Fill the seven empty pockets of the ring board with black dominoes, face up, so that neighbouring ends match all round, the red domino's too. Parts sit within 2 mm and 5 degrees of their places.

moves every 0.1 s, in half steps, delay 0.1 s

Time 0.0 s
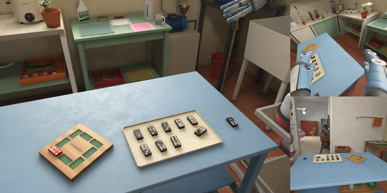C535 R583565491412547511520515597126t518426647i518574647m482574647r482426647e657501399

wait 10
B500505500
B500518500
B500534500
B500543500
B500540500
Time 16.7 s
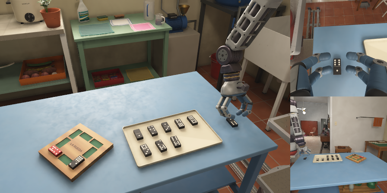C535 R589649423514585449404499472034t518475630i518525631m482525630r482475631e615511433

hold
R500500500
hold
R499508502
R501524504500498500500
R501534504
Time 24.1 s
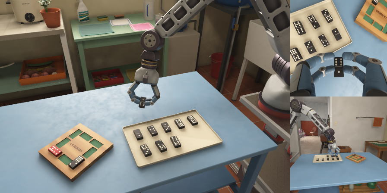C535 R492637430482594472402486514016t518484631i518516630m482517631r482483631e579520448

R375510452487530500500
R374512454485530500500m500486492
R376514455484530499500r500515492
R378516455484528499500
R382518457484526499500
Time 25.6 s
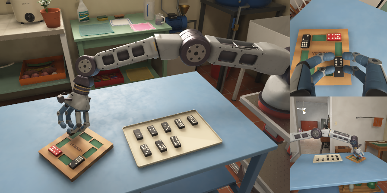C535 R427648404468585458420500560016t518484631i518516630m482517631r482483631e540581439

Rm500483490
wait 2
R503510503502500501500
R505520504r500518489
R504522501
R500516500m500482489
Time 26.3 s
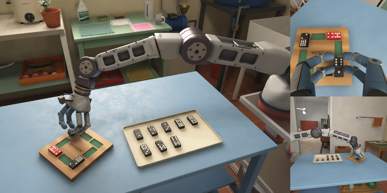C535 R428649405468585458420499560016t518484631i518516630m482517631r482483631e540579439

R500510500
R500508500t500498500i500502500m500484489r500516489
Rt500495500i500506500m500488490r500513490
Rt500491500i500509500m500492491r500508491
Rt500493500m500493492r500507492
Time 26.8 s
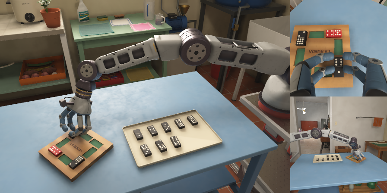C535 R428652405468585458420499561020t518482631i518518630m482518630r482483630e540580439

Rm500494494r500506493
Rm500495496r500505495
Rm500497497r500503497
Rm500498498r500502498
Rm500499499r500501499
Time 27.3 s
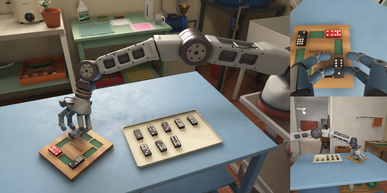C535 R428652405468585458420499561034t518475631i518525631m482518627r482482626e540580439

Rm500500501r500500501
Rm500501502r500499502
Rm500502502r500497503
Rm500505503r500495503
Rm500505503r500494503
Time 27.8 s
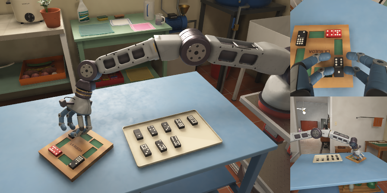C535 R428652405468585458420499561034t518475631i518525631m482519628r482481628e540580439

Rm500505502
hold
R502494501
R506484502497500501500
R516472503493500502500t500497500i500503500m500503500r500497500
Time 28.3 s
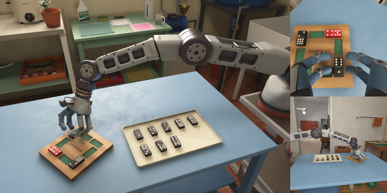C535 R428652405468585458420499561034t518475631i518525631m482525630r482475630e540580439

R530464505485500500500t500494500i500506500m500506500r500494500
R550462507477502499500t500492502i500508502m500508502r500492502
R568466511470504501500
R582470513468510502500
R588478513470516503500
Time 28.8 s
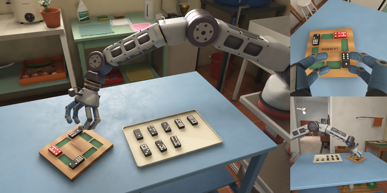C535 R437644406466578447421508561048t518468632i518532632m482532632r482468632e546561444

R593484512475520505500
R597490512481524507500
R601494511489528507500
R608498511496530505500
R611502508503530503500
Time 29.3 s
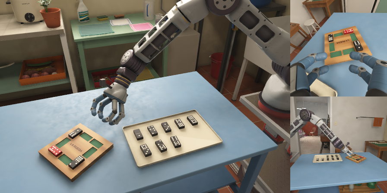C535 R460639409451564440433516572051t518466633i518533632m482533632r482467632e561537447

R613506506512530502500
R614510504520528498500
R612516504523524495500
R599524504522520490500
R583528503520514490500
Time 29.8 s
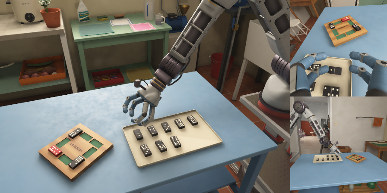C535 R487641412438568461453507588051t518466633i518533632m482533632r482467632e579520441

R560528502516508488500
R535526501509504490500
R515520500
hold
hold
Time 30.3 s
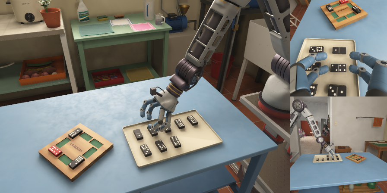C535 R501647413441576474460500591051t518466633i518533632m482533632r482467632e583517437

R498500499
hold
hold
hold
R501516498503502499500
R501530498
